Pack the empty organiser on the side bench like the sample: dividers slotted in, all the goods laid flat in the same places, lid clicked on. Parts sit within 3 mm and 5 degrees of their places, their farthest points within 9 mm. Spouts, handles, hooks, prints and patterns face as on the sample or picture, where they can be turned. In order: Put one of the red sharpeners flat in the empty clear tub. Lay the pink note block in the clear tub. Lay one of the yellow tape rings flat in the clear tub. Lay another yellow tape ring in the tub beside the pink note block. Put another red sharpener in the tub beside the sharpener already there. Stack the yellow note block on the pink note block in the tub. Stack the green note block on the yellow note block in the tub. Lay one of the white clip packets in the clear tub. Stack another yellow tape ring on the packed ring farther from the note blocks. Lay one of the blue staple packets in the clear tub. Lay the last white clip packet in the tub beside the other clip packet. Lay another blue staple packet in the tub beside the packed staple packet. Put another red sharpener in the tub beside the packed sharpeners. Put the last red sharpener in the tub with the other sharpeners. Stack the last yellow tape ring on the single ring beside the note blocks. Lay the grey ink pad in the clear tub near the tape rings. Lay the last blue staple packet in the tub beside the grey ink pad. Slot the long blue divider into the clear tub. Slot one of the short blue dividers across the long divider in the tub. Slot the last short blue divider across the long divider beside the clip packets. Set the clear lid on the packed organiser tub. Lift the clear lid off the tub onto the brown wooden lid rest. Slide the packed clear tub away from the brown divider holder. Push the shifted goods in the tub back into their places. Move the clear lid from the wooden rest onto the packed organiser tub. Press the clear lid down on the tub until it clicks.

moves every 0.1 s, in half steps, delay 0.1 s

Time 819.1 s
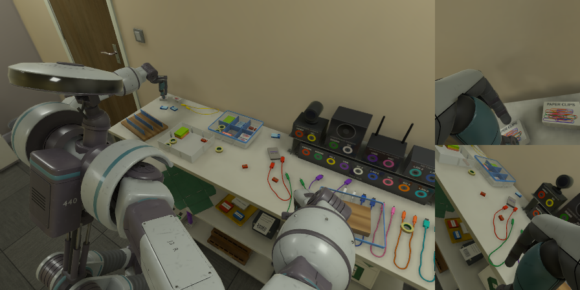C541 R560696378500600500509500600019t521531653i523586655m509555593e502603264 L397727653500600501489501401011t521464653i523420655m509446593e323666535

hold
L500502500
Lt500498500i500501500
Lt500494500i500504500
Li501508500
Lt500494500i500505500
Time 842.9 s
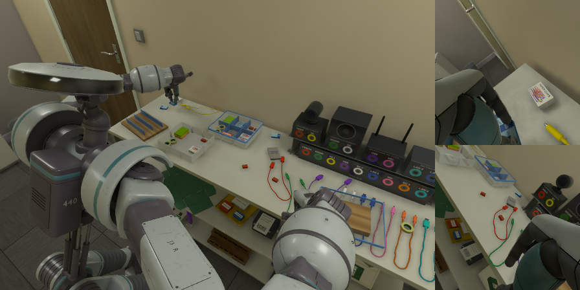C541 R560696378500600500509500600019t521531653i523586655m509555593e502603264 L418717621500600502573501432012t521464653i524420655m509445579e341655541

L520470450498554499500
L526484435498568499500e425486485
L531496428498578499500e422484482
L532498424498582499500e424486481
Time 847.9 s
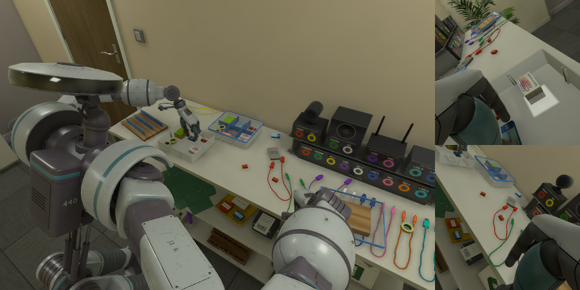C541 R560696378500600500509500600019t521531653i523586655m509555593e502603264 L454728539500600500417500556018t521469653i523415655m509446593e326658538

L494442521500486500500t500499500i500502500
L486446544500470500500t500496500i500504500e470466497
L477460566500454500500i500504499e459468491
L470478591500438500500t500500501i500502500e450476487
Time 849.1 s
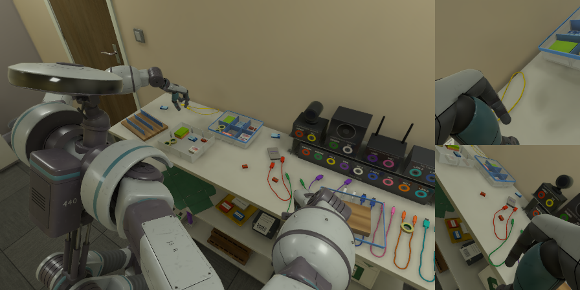C541 R560696378500600500509500600019t521531653i523586655m509555593e502603264 L435714596502600499426501432011t522465653i523420655m509446593e310646534

L461500626504416501500e543504515
L461500626503416503500e561500521
L464500625503416503500e575504523
L462504622503416503500e592506526
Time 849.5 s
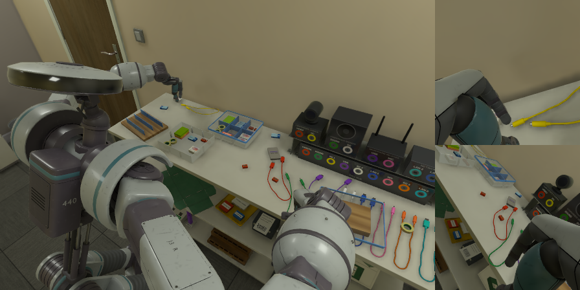C541 R560696378500600500509500600019t521531653i523586655m509555593e502602264 L426714623502600500479500402011t522465653i523420655m509446593e319647537

L464506619505422504500e600506522
L471512596505444504500
L480520565503466503500
L490516532
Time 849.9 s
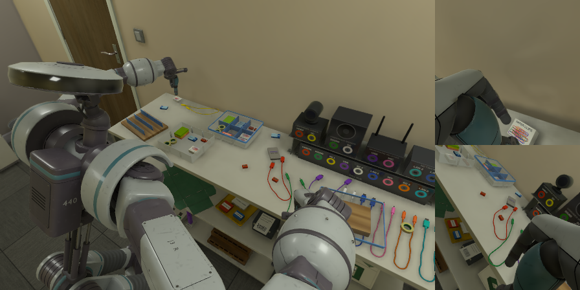C541 R560697378500600500509500600019t521531653i523586655m509555593e502602264 L419716645501600501527501404011t522465653i523420655m509446593e337649542

L497506510503496503500
hold
hold
hold
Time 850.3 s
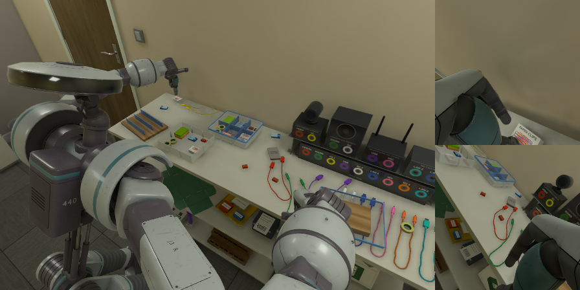C541 R560696378500600500509500600019t521531653i523586655m509555593e502602264 L418717647500600502531502405011t522465653i523420655m509446593e342650542

hold
L502502501
hold
hold
hold
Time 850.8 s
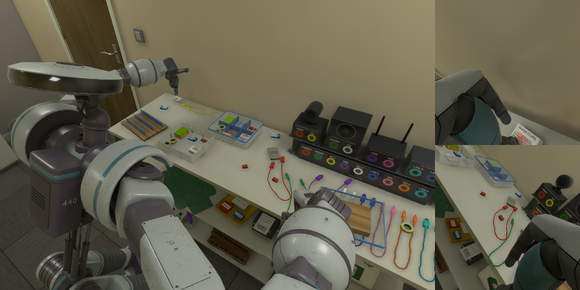C541 R560696378500600500509500600019t521531653i523586655m509555593e502603264 L418717647499600502531503405011t522465653i523420655m509446593e342650542

L500512500
L500526500
L500536500
L501538502
L502532501
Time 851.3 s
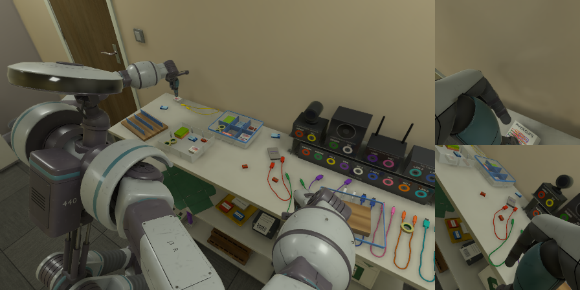C541 R560696378500600500509500600019t521531653i523586655m509555593e502603264 L418722647499600502531502405011t522465653i523420655m509446593e343652542

L500524500
L498516499
L498508499
L500506500
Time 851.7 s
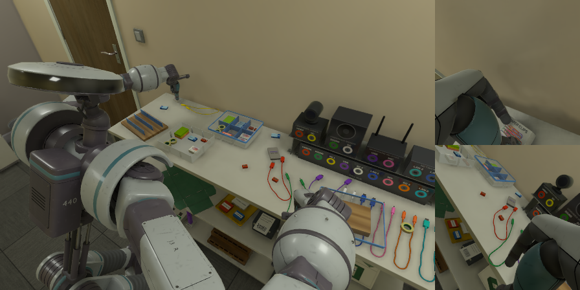C541 R560696378500600500509500600019t521531653i523586655m509555593e502603264 L418727648499600502531502405011t522465653i523420655m509446593e344655542

hold
hold
hold
L496504499500500500500t500501500e499494504
L495504496
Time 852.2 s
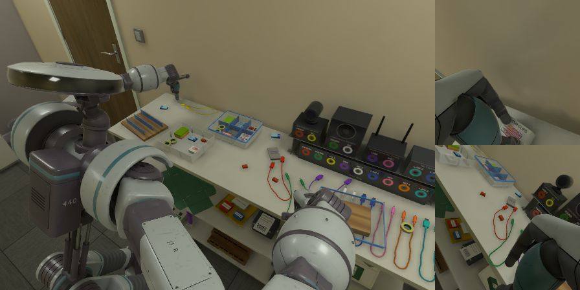C541 R560696378500600500509500600019t521531653i523586655m509555593e502603264 L418727647500600502531502405011t521464653i523420655m509446593e344655542

L490504493t500502500
L486504490
L481504486t499502501
L480504483i500499500
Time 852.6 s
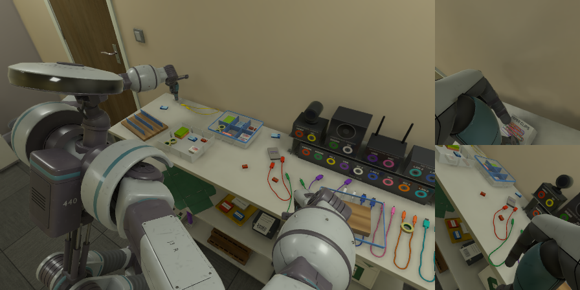C541 R560696378500600500509500600019t521531653i523586655m509555593e502603264 L417727646500600502531502405011t522464653i523420655m509446593e341654542

L482504484t499500500
L485504487
L488504492
L493502496
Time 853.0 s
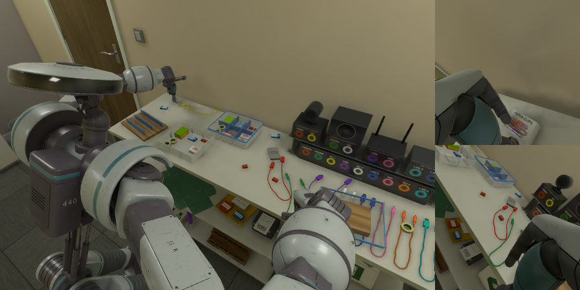C541 R560696378500600500509500600019t521531653i523586655m509555593e502603264 L413727643500600503531503405012t521465653i523419655m509446593e335654541

L498500499
L502496501498494499500t500502500i499497500
L505494504498474499500t500505500i498493500
L510490507498454499500t500508500i498491500e565494512
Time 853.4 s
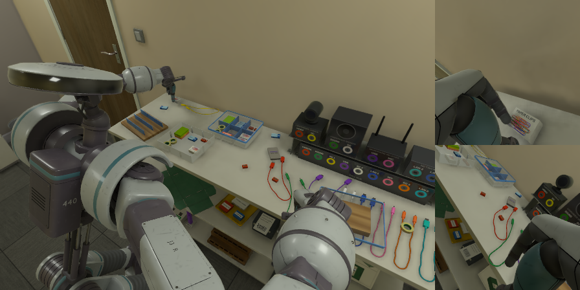C541 R560696378500600500509500600019t521531653i523586655m509555593e502603264 L412727642500600502532502405013t521466653i523418655m509446593e335654541

L512492508498444501500i499494500
L510492507499442502500
L507496504499454502500
L503496503499472502500
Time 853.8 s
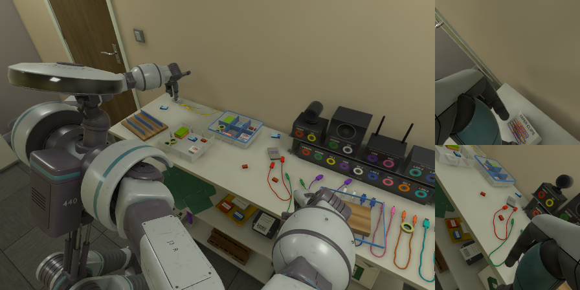C541 R560696378500600500509500600019t521531653i523586655m509555593e502603264 L414725644500600501565501424024t521473653i522410655m509446593e350654542

L500498500499486502500
hold
hold
hold
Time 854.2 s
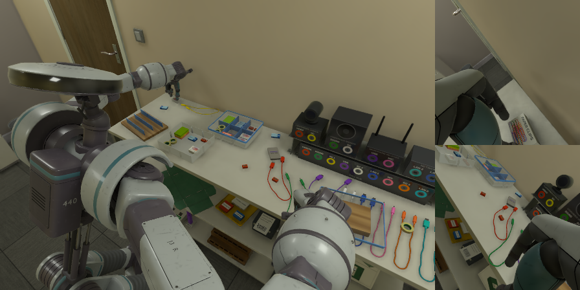C541 R560696378500600500509500600019t521531653i523586655m509555593e502603264 L415725644500600501575501433025t521473653i522410655m509446593e356655542

L502502501
L500504500
L500508500
L500510500500498500500
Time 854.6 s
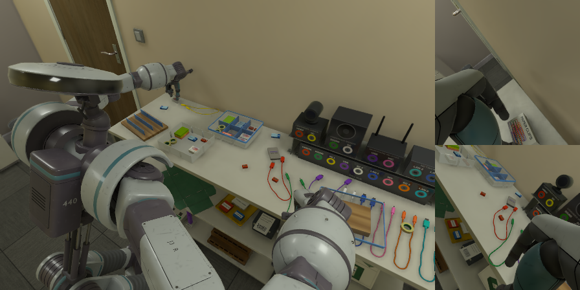C541 R560696378500600500509500600019t521531653i523586655m509555593e502603264 L415725644499600501575501433025t521473653i522410655m509446593e357655542

L501512498
L501512496500498500500
L501508498
L500504500500498500500
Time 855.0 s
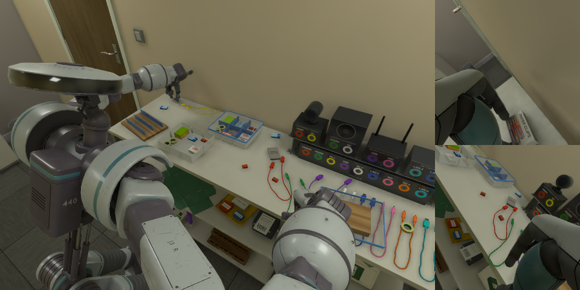C541 R560696378500600500509500600019t521531653i523586655m509555593e502603264 L415728644499600501575501434025t521473653i522410655m509446593e357656542

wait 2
Lt500497500i500502500
Lt501494500i501505500
hold
Li501506500
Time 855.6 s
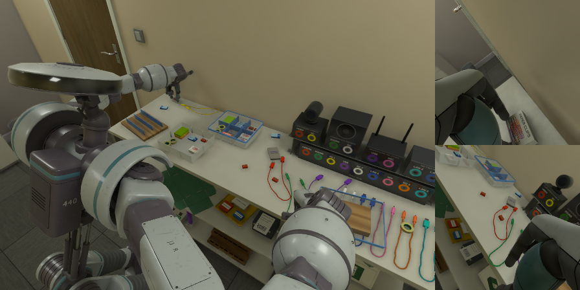C541 R560696378500600500509500600019t521531653i523586655m509555593e502603264 L415728644499600501576501435023t521472653i522411655m509446593e358656542

Lt500496500i500505500
Lt500496500i501505500
Lt500499499i500503499
Lt500495498i501506498m500500498
Lt500492498i501510498m500501496
L502504499i501510498
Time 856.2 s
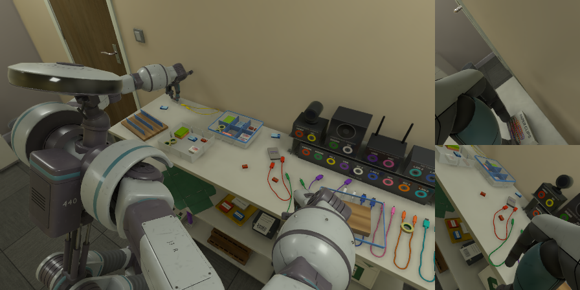C541 R560696378500600500509500600019t521531653i523586655m509555593e502603264 L415728644499600501576501435018t521469653i523415655m509446592e358656542

Lt501491498m500500496
Lm500500496
Lm500500496
Lm500500496
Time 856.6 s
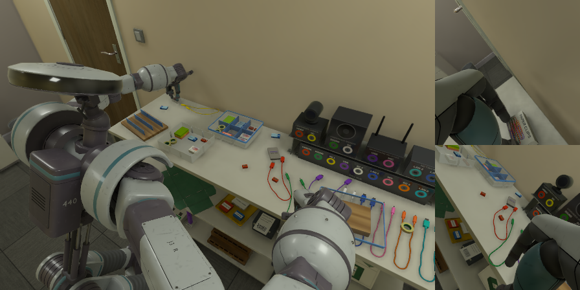C541 R560696378500600500509500600019t521531653i523586655m509555593e502603264 L415728644499600501576501435017t521469653i523415655m509446586e358656542

hold
Lm500500496
L500500500
L500496500500500500500
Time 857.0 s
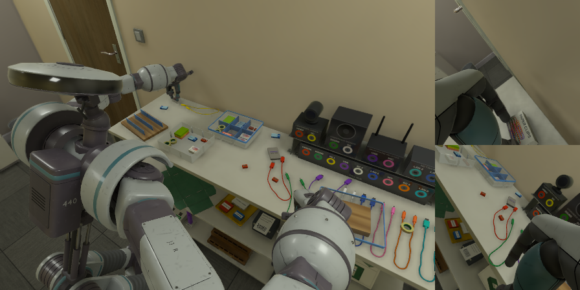C541 R560696378500600500509500600019t521531653i523586655m509555593e502603264 L415728644499600501576501435017t521469653i523415655m509446582e358656542

L502482501t500492499i501508498m500499498
L502464501t500495499i501505499
L502442494500504500500t500496499i500504499m500498500e484468505
L503430484500510500500m500499502
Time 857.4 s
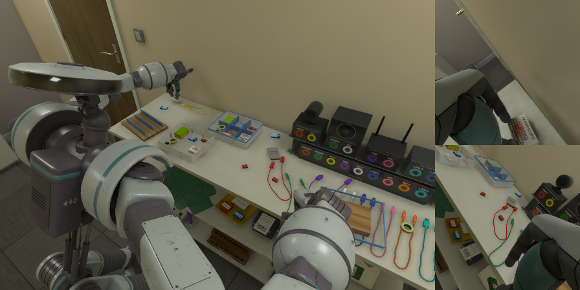C541 R560696378500600500509500600019t521531653i523586655m509555593e502603264 L415723643499600501576501435017t521468653i523416655m509445580e357655542

L507434464500524500500t500497500i500503500m500500503
L513454439498538499500t500498500i500503500m500500502
L517472417498552499500t500503501i500498501m499501511
L513490437498540499500t500500501i500500501
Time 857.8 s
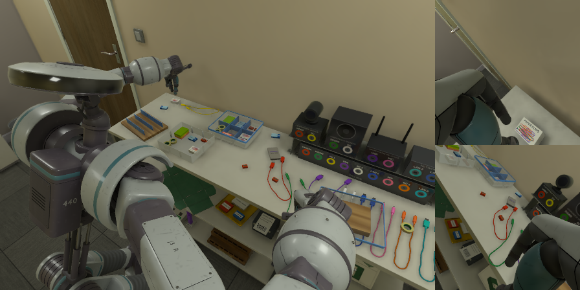C541 R560696378500600500509500600019t521531653i523586655m509555593e502603264 L418710634499600502560502420010t522464652i523421654m509445582e345648543

Li500501500
Lt500501500i500501500
Lt500499500
hold
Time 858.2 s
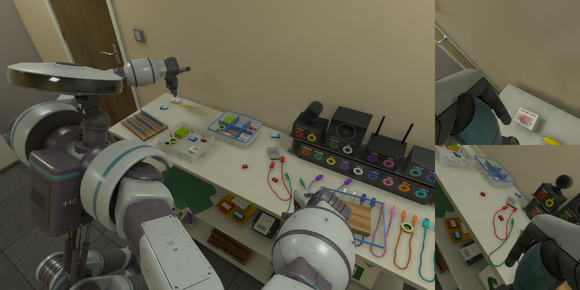C541 R560696378500600500509500600019t521531653i523586655m509555593e502603264 L419710628499600501549501413012t522465653i523420655m508446592e335648542

hold
L492510527500494500500t499500500i500499500
L485524556502488501500t500501500
L484536564502486501500
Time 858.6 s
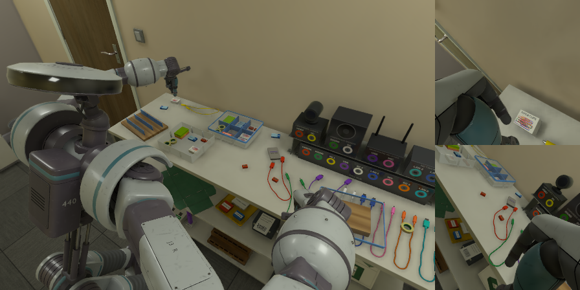C541 R560696378500600500509500600019t521531653i523586655m509555593e502603264 L418711632499600501552501415011t521464653i523420655m508446592e337648542

L487536557502490499500
L491522535
hold
L498498499
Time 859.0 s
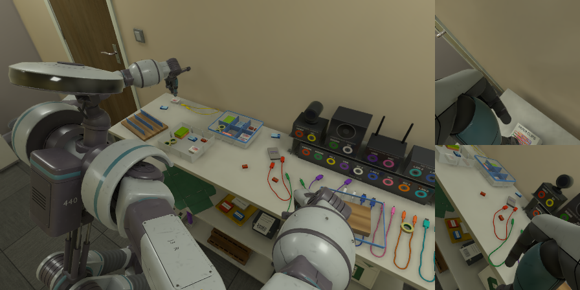C541 R560696378500600500509500600019t521531653i523586655m509555593e502603264 L416717642500600501557501418012t522465653i523419655m508446592e344651542

hold
hold
hold
L499514502
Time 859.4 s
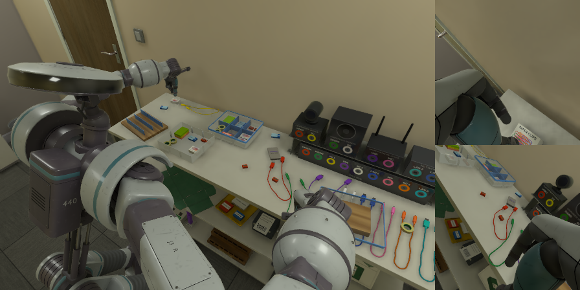C541 R560696378500600500509500600019t521531653i523586655m509555593e502603264 L415717642500600502557502418012t522465653i523419655m508446592e344652542

L500524500
L500536500500498500500e510510501
L501538502
L500534500
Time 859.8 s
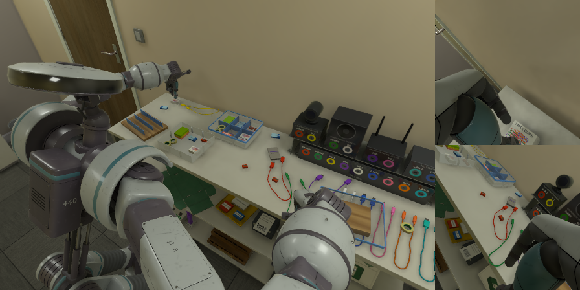C541 R560696378500600500509500600019t521531653i523586655m509555593e502603264 L415722642499600502558502418012t522465653i523419655m508446592e345653542

L501526498
L500516500
L500508500
L500504500
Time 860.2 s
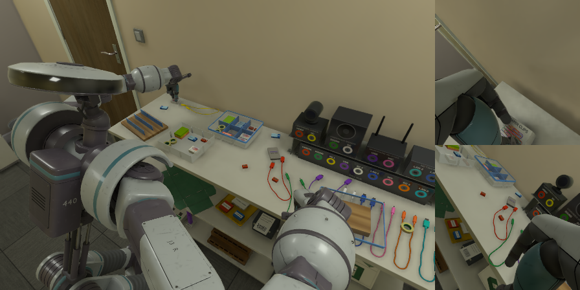C541 R560696378500600500509500600019t521531653i523586655m509555593e502603264 L415727642500600502558502418012t521465653i523419655m508446592e346656542

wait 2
L498504499i499500500
L495504496
L490504491t499500500
L487504488
